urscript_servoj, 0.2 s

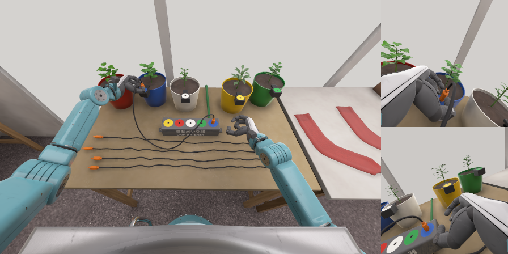R joints 0 21 -13 112 15 -34 76, 507 -163 99, 46 74 -49, 84 -54 -1, 16, tips 17 25 106, 17 68 108, 6 43 74. L joints 40 26 -20 74 57 -36 45, 677 211 166, 35 -79 -50, -92 -40 0, 15, tips 17 -26 107, 17 -68 108, 6 -44 75. Torso joints 326. Base. Head 0 54. Camera 135 0 592, 59 0 -81, 0 -100 0
servoj([0.0086, 0.3619, -0.2255, 1.9548, 0.2621, -0.5939, 1.3270]) # right
rq_move(214) # right
set_thumb([0.017, 0.025, 0.106]) # right
set_index([0.017, 0.068, 0.108]) # right
set_middle([0.006, 0.043, 0.074]) # right
servoj([0.6925, 0.4520, -0.3479, 1.2852, 0.9885, -0.6334, 0.7799]) # left
rq_move(215) # left
set_thumb([0.017, -0.026, 0.107]) # left
set_index([0.017, -0.068, 0.108]) # left
set_middle([0.006, -0.044, 0.075]) # left
set_torso([0.326])
set_base([0.000, 0.000, 0.0000])
set_head([0.0000, 0.9414])

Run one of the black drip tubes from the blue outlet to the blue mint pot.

rq_move(213) # right
servoj([0.6921, 0.4508, -0.3482, 1.2863, 0.9860, -0.6335, 0.7819]) # left
rq_move(235) # left
set_thumb([0.018, -0.033, 0.105]) # left
set_index([0.018, -0.062, 0.106]) # left
set_middle([0.006, -0.044, 0.072]) # left
set_base([0.000, 0.000, -0.0001])
